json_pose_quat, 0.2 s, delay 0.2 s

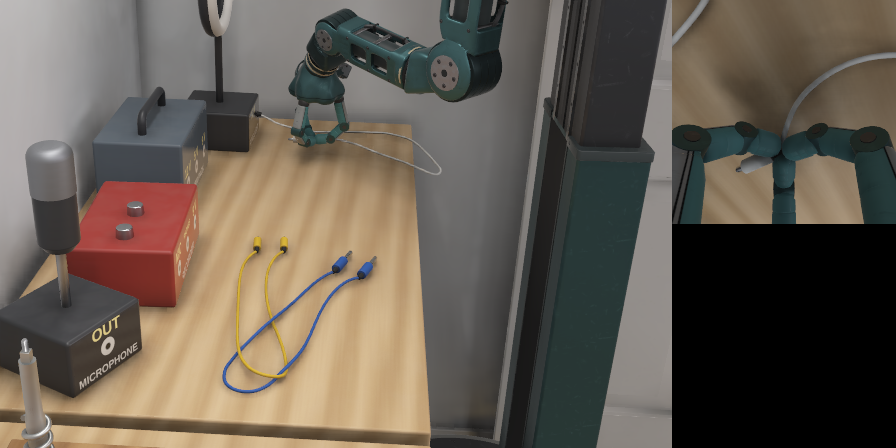R 309 -268 22, 3 -3 -100, -45 89 -4, 3, tips 0 -12 136, 7 4 134, -9 5 135. Base. Camera 297 1337 649, -2 -90 -44, -100 1 3
{"arm": {"position": [0.309, -0.268, 0.022], "rotation": [0.012, -0.233, 0.972, -0.018], "gripper": 0.003, "thumb": [0.000, -0.012, 0.136], "index": [0.007, 0.004, 0.134], "middle": [-0.009, 0.005, 0.135]}, "base": [0.000, 0.000, 0.000]}

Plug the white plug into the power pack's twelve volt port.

{"arm": {"position": [0.335, -0.203, 0.063], "rotation": [0.086, -0.226, 0.966, -0.095], "gripper": 0.000, "thumb": [0.000, -0.007, 0.133], "index": [0.003, 0.002, 0.131], "middle": [-0.004, 0.002, 0.131]}}
